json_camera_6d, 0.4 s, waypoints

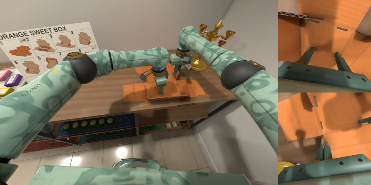R 238 -123 601, 1 70 71, -99 8 -6, 2. L 120 -32 556, 18 56 81, -13 -80 58, 70. Base. Head 2 54. Camera 446, 0 -59 -81
{"right": {"position": [0.238, -0.123, 0.601], "rotation": [0.103, 0.705, -0.702, -0.995, 0.083, -0.062], "gripper": 0.002}, "left": {"position": [0.120, -0.032, 0.556], "rotation": [-0.974, 0.211, 0.077, -0.128, -0.801, 0.584], "gripper": 0.070}, "base": [0.000, 0.000, 0.000], "head": [0.035, 0.942]}

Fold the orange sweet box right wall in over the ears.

{"right": {"position": [0.240, -0.120, 0.602], "rotation": [0.104, 0.767, -0.634, -0.995, 0.087, -0.058], "gripper": 0.000}, "left": {"position": [0.119, -0.027, 0.562], "rotation": [-0.976, 0.207, 0.071, -0.128, -0.802, 0.584], "gripper": 0.070}, "base": [0.000, 0.000, 0.000], "head": [0.033, 0.942]}
